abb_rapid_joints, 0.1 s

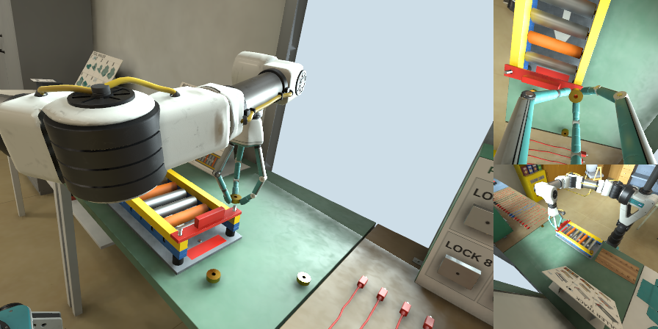R joints 102 60 -85 82 -89 100 -155, 582 -367 115, 0 0 -100, 100 -6 0, 23, tips 0 -18 199, 16 9 199, -15 9 199. Torso joints 282. Base. Camera 195 -814 453, 62 68 -38, 77 -61 16
MoveAbsJ [101.5,60.3,-85.3,81.6,-89.1,100.3,-155.0], vmax, fine, tool0;
g_MoveTo 23.5;
Set_thumb [0.0,-17.9,199.1];
Set_index [16.2,9.4,199.1];
Set_middle [-15.2,9.4,198.8];
Set_torso [282.0];
Set_base [0.0,0.0,0.0];

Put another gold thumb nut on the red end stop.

MoveAbsJ [101.3,60.2,-85.3,81.4,-89.2,100.1,-155.1], vmax, fine, tool0;
g_MoveTo 9.1;
Set_thumb [0.0,-6.9,196.1];
Set_index [3.2,0.8,194.2];
Set_middle [-4.0,1.4,194.7];
